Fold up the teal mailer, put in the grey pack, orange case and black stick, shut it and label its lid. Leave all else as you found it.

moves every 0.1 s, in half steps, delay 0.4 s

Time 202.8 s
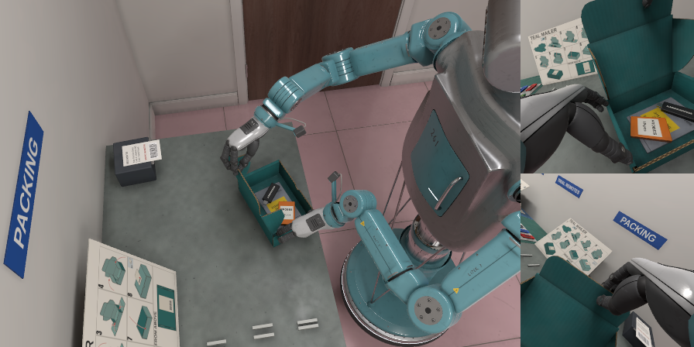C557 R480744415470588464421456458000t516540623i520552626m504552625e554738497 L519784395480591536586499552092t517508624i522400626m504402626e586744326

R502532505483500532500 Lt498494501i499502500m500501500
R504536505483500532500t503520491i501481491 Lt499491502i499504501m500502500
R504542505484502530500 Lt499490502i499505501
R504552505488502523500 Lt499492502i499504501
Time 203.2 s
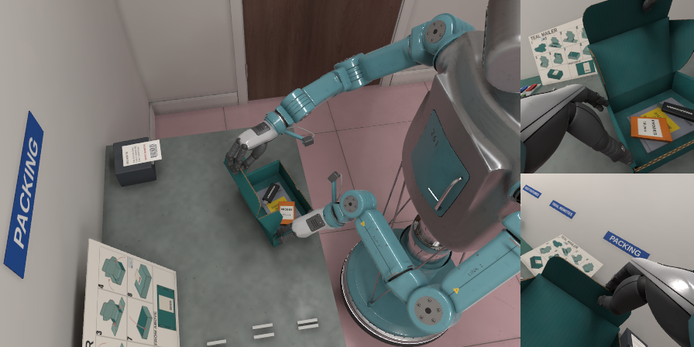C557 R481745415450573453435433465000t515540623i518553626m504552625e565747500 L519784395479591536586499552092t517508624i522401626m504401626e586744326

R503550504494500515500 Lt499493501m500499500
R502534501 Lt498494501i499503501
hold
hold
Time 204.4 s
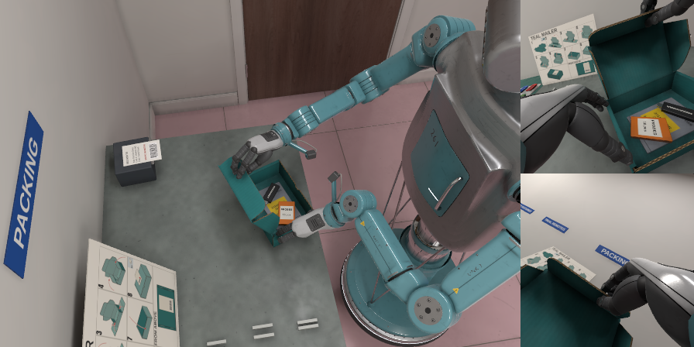C557 R482749416445568451440427467001t516537624i522553626m504553625e572752499 L519784395479591536586499552092t516508624i522401626m504402626e586744326

R526442523510500478500t500496501m500505500e471452530
R509456505511500474500t500491501i500510500m500509500e456454501
R486476483513500471500t500496500i500504500m500504500e441458471
R473490470514500466500t500492500i499507500m500507500
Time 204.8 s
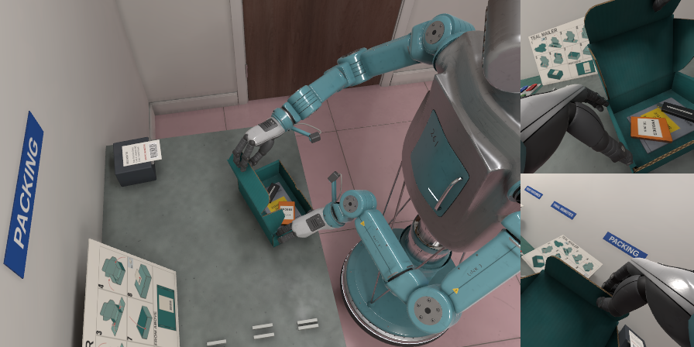C557 R487742420457580458429441461004t516536623i522555625m504556625e563742507 L519784395479591536586499552092t516508624i522401626m504402626e586744326

R471492466514498466500t500497500i499502500m500503500
R471494466515498467500t500492500i500507500m500507500
R471496466515500467500t500497500i500503500m500503500
R471496466514500466500t500492500i500507500m500507500
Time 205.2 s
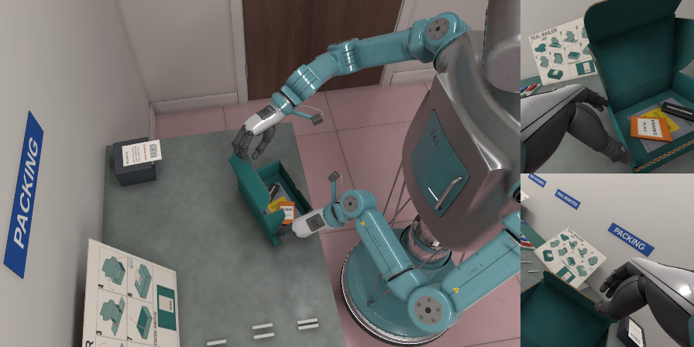C557 R487736418475591466418461457020t515528624i521564625m504564625e552733503 L519784395479591536586499552092t516508624i522401626m504402626e586744326

R474496468513500468500t500493500i500507500m500507500
R483496482509500480500t500496500
R492500494
hold
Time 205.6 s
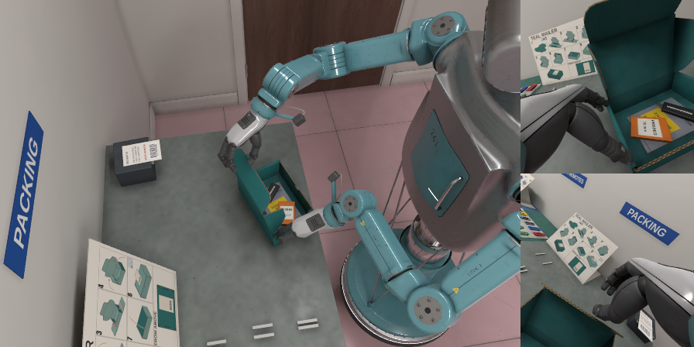C557 R482735411499597476412487453033t515522624i521570625m504570625e541723488 L519784395479591536586499552092t516508624i522401626m504402626e586744327

hold
hold
hold
R495502502
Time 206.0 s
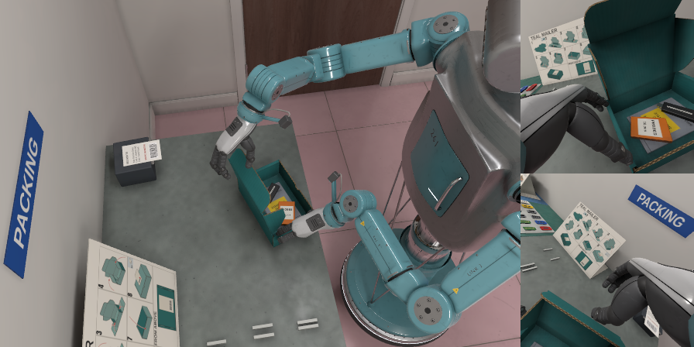C557 R481734409507598480412497453043t515518624i521576625m504576625e539719482 L519784395479591536586499552092t516508624i522401626m504402626e586744326

R493504501
hold
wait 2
R494530499
R496554500
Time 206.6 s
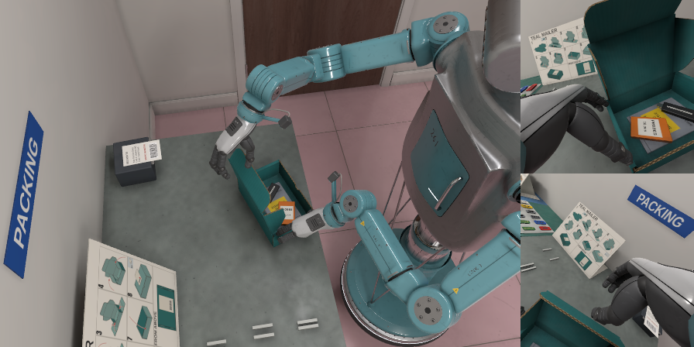C557 R481735409507598480412497453043t515518624i521576625m504576625e539719482 L519784395479591536586499552092t516508624i522401626m504402626e586744327

R525554516
R557534533499500497500
R574528544496500491500
R574530544496500486500
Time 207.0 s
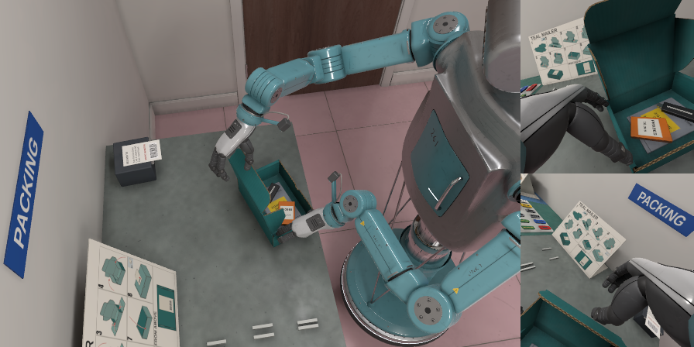C557 R481741409507598480412497453043t515518624i521576625m504576625e540722483 L519784395479591536586499552092t516508624i522401626m504402626e586744327

R571540541495500484500t500498501
R566548538495500484500t499498501e543526559
R559556534494500486500
R552560530495500488500
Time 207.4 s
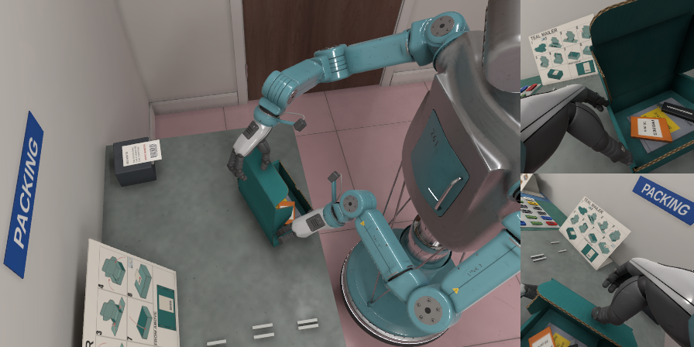C557 R497747418513597478412501453042t515519624i521576625m504576625e547730495 L519784395479591536586499552092t516508624i522401626m504402626e586744326

R540558524494500494500
R529552518494498503500t500498500
R520544513491498518500
R513536509485500528500
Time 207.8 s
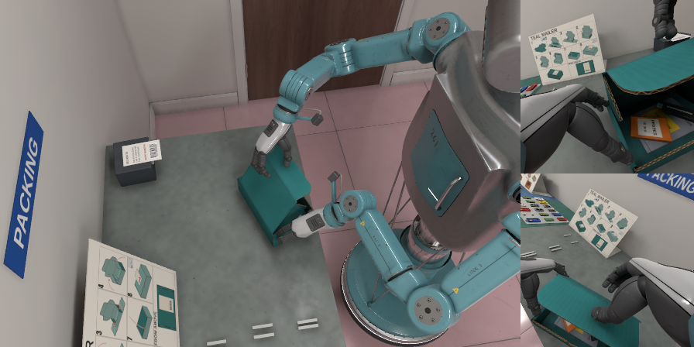C557 R508757424521594474412507453043t515518625i521576625m504576625e556735506 L519784395479591536586499552092t516508624i522401626m504402626e586744326

R508532506482500533500
R501530503482500533500t500501499
R487534495486500526500t499503499
R474536489491500516500
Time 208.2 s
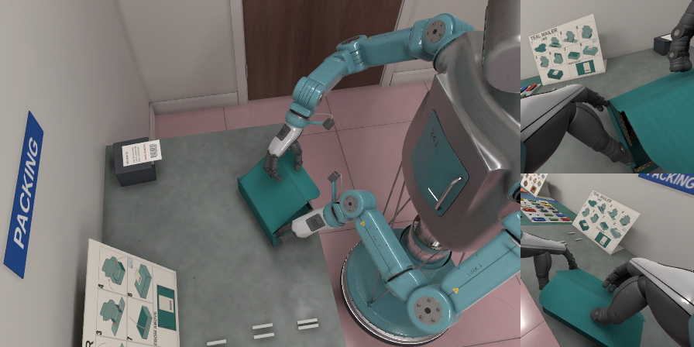C557 R513766427511594467412494453045t515515625i521576625m504576625e567740514 L519784395479591536586499552092t516508624i522401626m504402626e586744326

R471528487497500505500t499506500
R473516490501502498500t500508500
R481508492502502496500t500510500 Lt499494501
Rt499512499 Li499502500
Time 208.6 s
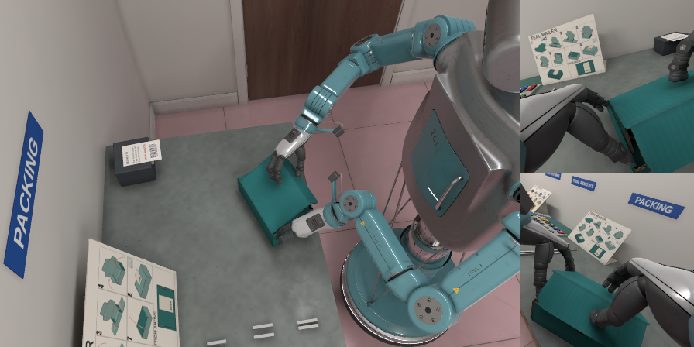C557 R512773426495590458415473454050t515511624i521576625m504576625e576744517 L519784395480591536586499552092t516508624i522400626m504402626e586744326

R490504497t499513499
Rt499513499 Lt499495501
Rt500512499 Lt499496501i499502500m500499500
Rt500511499
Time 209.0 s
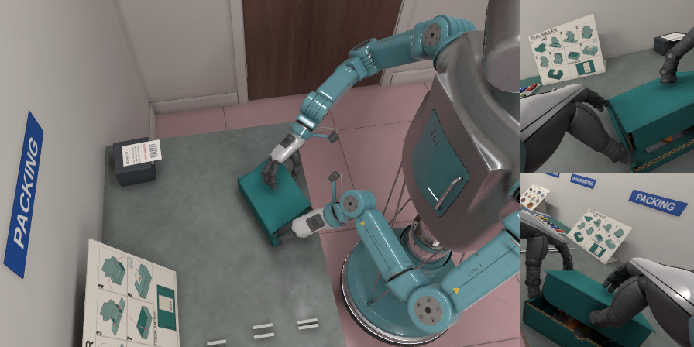C557 R510774425496591459414476454049t515512624i521576625m504576625e574745515 L519784395480591536586499552092t516508624i522400626m504402626e586744326

Rt499511499
Lt499497501i499501501
hold
Li499501500
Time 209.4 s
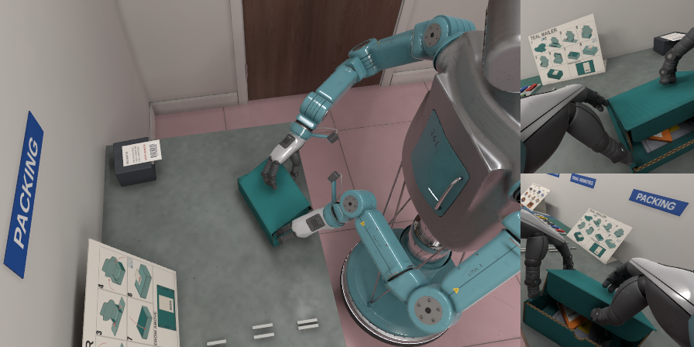C557 R510774425496591459414476454044t515517624i521576625m504576625e574745514 L519784395480591536586499552092t517508624i522400625m504401626e586744326

Rt499507500 Lt498494501i499503500m500501500
Rt499506500 Lt499489502i499506501m500502500
Rt499505500m501500500 Lt499486502i499508501m500503500
R496510500497500505500 Lt499489502i499506501m500501500
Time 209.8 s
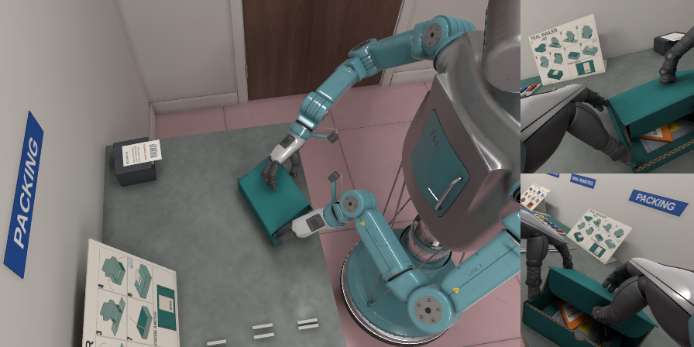C557 R510774425496591459415475454041t515520624i521576625m504576625e574745514 L519784395479591536586499552092t517508624i522400626m504401626e586744326

R503524504491500516500t499504499 Lt499492501i499505501
R510536507487500525500 Lt498493501i499503501m500499500
R515536510487500529500t499504499 Lt498495501m500498500
R515530510490502522500t500504499 Li499502501
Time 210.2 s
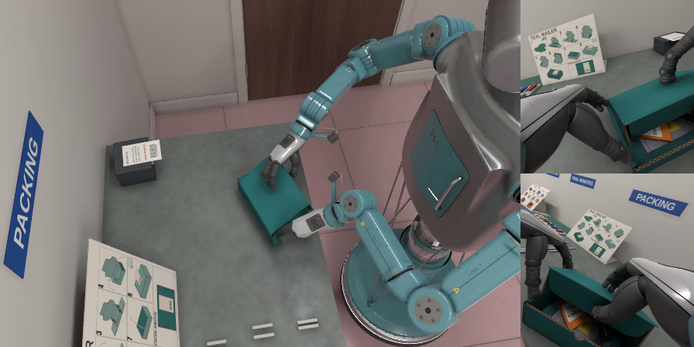C557 R510775425495591458415474454041t515520625i521576625m504576625e575745515 L519784395480591536586499552091t517508624i522400625m504403626e586744326

R508516511506502501500t499503500m499497500 Lt499496501i499502500
R500506509521504482500m499494500 Li499501500
R496502507527504476500m499492499 Lm500499500
R496504503529506475500t500504499m499490498 Lt498497501
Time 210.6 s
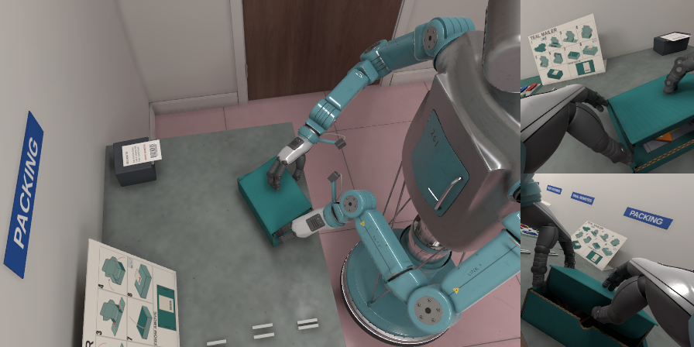C557 R513781427479584451421456458044t515519624i521576625m505581626e587749517 L519784395479591536586499552092t517508624i522401626m504401626e586744326

R496506500531506476500m499489498
R496508498530504478500m499490498 Lt498496501
R499512497532502483500 Lt499492501i499503501m500501500
R499518497530502487500t501503499m500494499 Lt499488502i499506501m500503500
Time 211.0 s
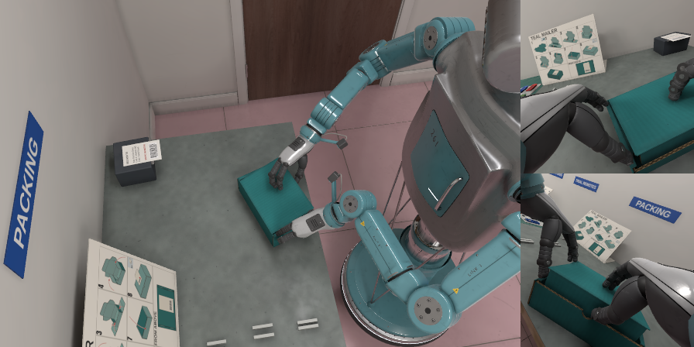C557 R514781428490593466415474454046t514517625i521576625m505580626e581748515 L519784395479591536586499552092t517508624i522400626m504401626e586744326

R499520497523502492500t501500500m500497500 Lt499487502i499507501
R498516499514502494500t500497501m500500501 Lt499489502i499506501
Lt499491502i499504501m500499500
R497500501m500503501 Lt498493501i499503501
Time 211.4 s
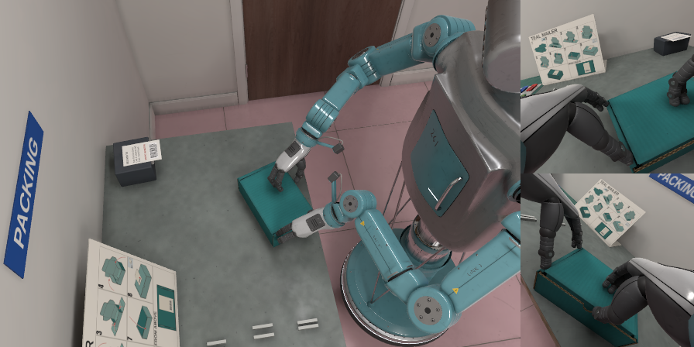C557 R515783428501599488412495452037t515521624i521576625m504571624e572748508 L519784395479591536586499552092t517508624i522400626m504402626e586744326

R497476501t500499500m500504501 Lt498495501m500498500
R497458501m500504501 Lt498496501i499502500
R497462501m500503500
R496480500e488488505 Li500501500
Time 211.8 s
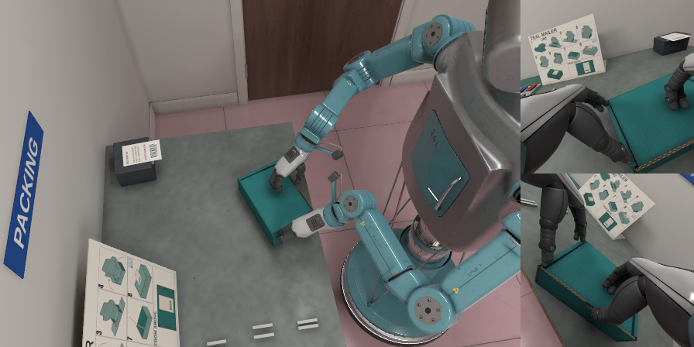C557 R515784428503600494412500453041t515518625i521576625m504572625e570748505 L519784395480591536586499552091t517508624i522400626m504402626e586744326

R496492500e493492505
hold
Lt498495501
Lt498494501i499502501
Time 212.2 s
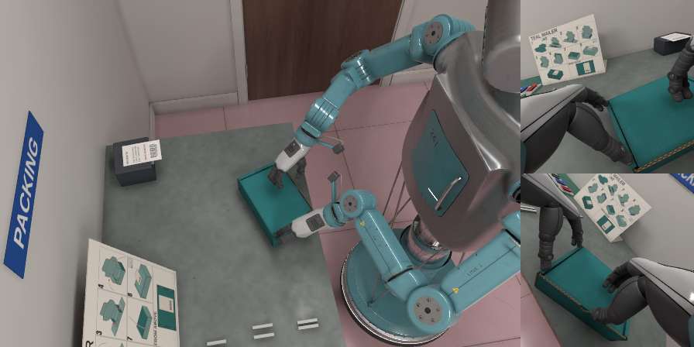C557 R515777428503600494412500453043t515518624i521576625m504575625e568746505 L519784395479591536586499552092t517508624i522401625m504401626e586744327

R497492501 L504510502t498495501
R497468501 L508480498t498497501i499499500m500498500e492490494
R497452501 L515450492498498499500t498500500e490482485
R501460498 L529432484t499502499i500498499e497480476
R503478499 L540440481t500501500i500499500e505486473
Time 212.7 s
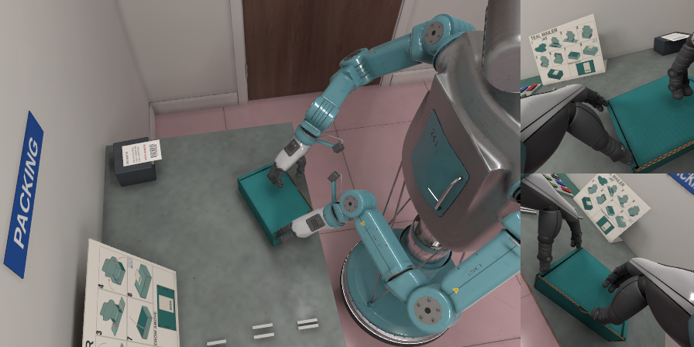C557 R515776428503600494412500453043t515518624i521576625m504576625e567746506 L519784395480591536586498552091t517507625i522400626m504401626e586744326

L530460487t500496501i500503501m500502500e504490480
L515480492t501500500i500501500m500500499
L506492497t500501500
Lm500499500
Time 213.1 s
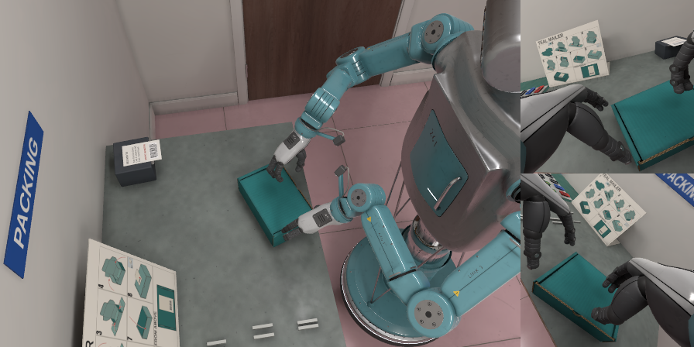C557 R514768428503600494412500453043t515518624i521576625m504576625e564744505 L525773392480591535585498552092t515507625i521399625m504400626e586740322

R500500500
hold
hold
hold
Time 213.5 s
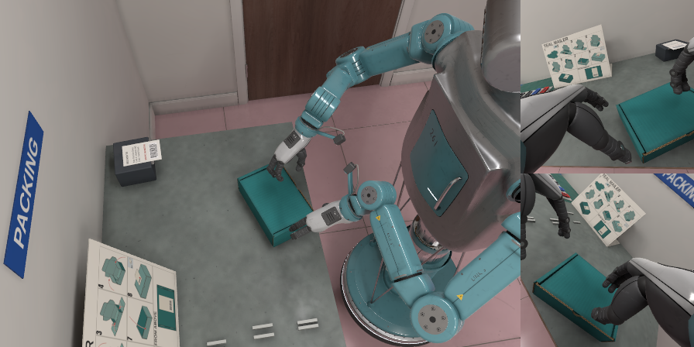C557 R514768428503600494412500453043t515518624i521576625m504576625e564744505 L527770391480591535585498553092t515507625i521400625m504400625e586739321

R503500499
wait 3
B501497503
B502489513
B504476529
R498500504 B507462545
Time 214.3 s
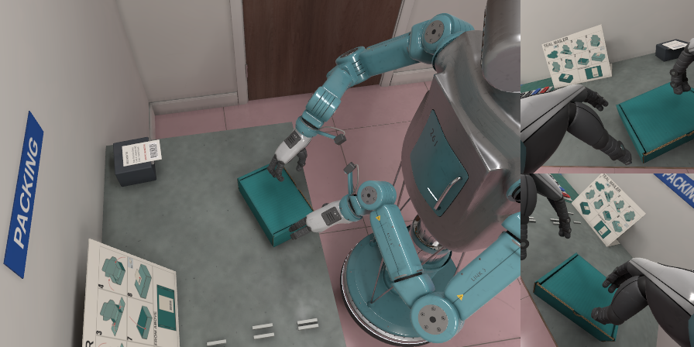C557 R515768428503600494412500453043t515518624i521576625m504576625e564744505 L527770391480591535585498552092t515507625i521400625m504400625e586739321

B510452557
B512447564
B512446566
B511449562
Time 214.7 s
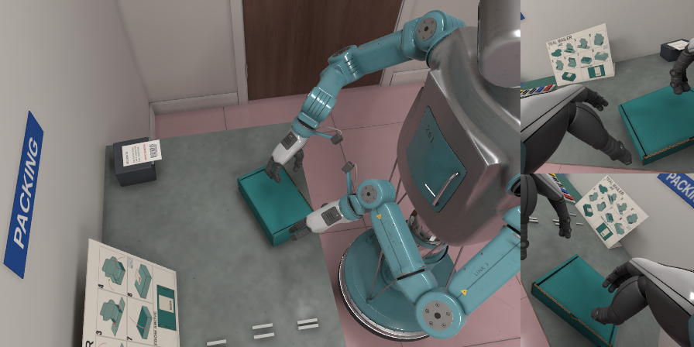C557 R511768427504600495416500446043t515518624i521576625m504576625e553744508 L526770391477591534581498559092t515507625i521400625m504400625e590739326

B509456553
B507467540
B504481524
B502494509
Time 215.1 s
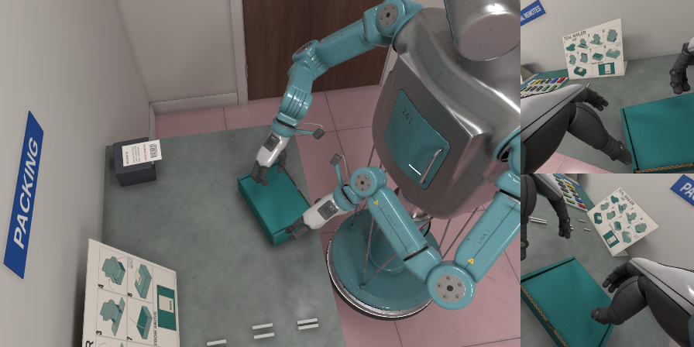C557 R500768425505600495428500430043t515518624i521576625m504576625e526744513 L522770393471591528567498574092t515507625i521400625m504400625e598739341

hold
hold
hold
hold
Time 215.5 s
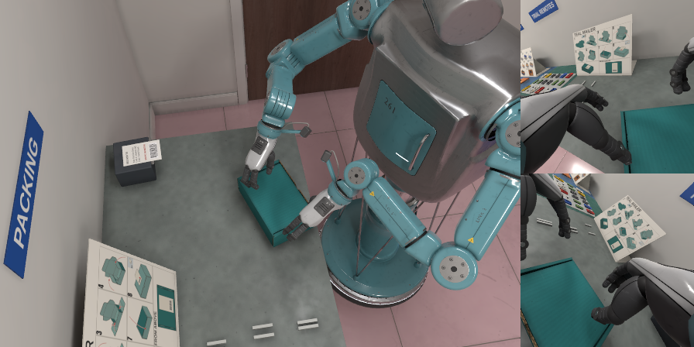C557 R495768423505600496434500424043t515518624i521576625m504576625e514744513 L520770393469591526561498579092t515507625i521400625m504400625e601739348

hold
hold
R462496525497510510500
R424494548494518520500
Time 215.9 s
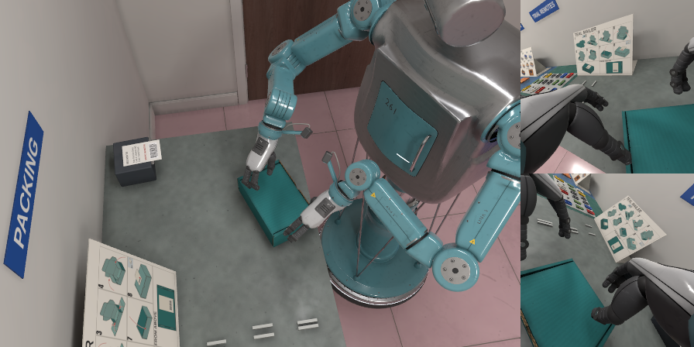C557 R496768423505600496434500425043t515518624i521576625m504576625e515744512 L521770393469591526561498579092t515507625i521400625m504400625e601739348

R409494560491522525500
R407494559491522525500
R408494557491522525500
R408494557493522526500t500501500i500499500
R409494560493522526500m500499500
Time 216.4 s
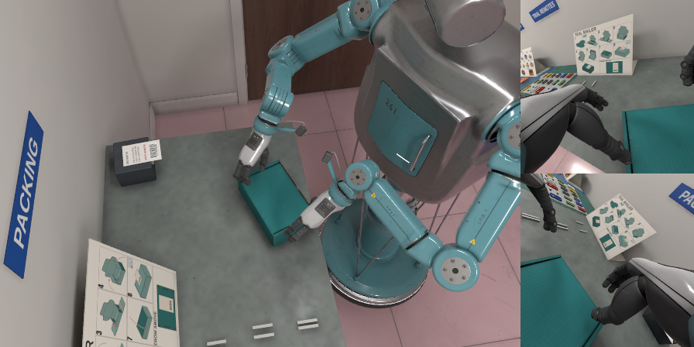C557 R485767429496600493428492431043t515518624i521576625m504576625e516742521 L521770393469591526561498579092t515507625i521400625m504400625e601739348

R410494558491522525500t500502500i500498500m500498500
R409496555491522525500t501506500i500497500
R408496557493522526500t500502500i500498500m500498500e509498514
R408496557493522526500t500504500i500497500
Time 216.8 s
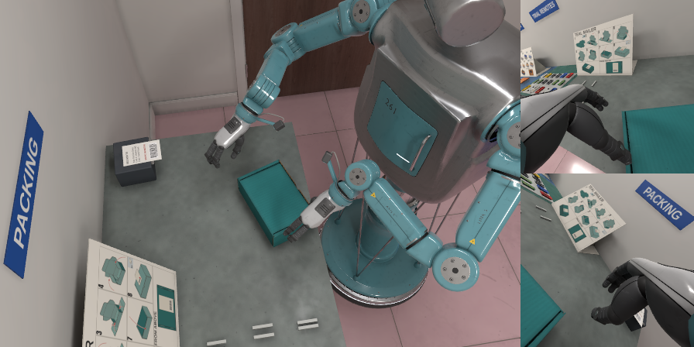C557 R465765441476596489421474444042t515518624i521575625m504576625e518739530 L521770393469591526561498579092t515507625i521400625m504400625e601739348

R408496557491522525500t501510498i500493499m500496499
R411498556492522523500t500502500i500497500m500496500
R414498554492522523500t500505499i500496499m500498500
R436498538495516518500t499497501i500501501
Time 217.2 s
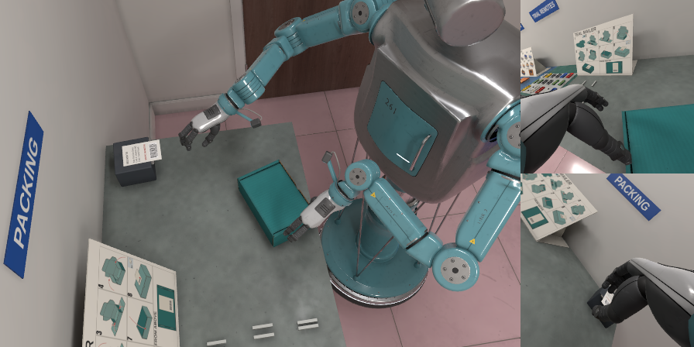C557 R441764455455589488420454461036t515522625i521572625m504573625e520739533 L521770393469591526561498579092t515507625i521400625m504400625e601739348

R461500522496510512500t500502500i500498500m500499500
R482498508499506506500t500497500i500501500
R495500502t500498500i500501500
R500500500
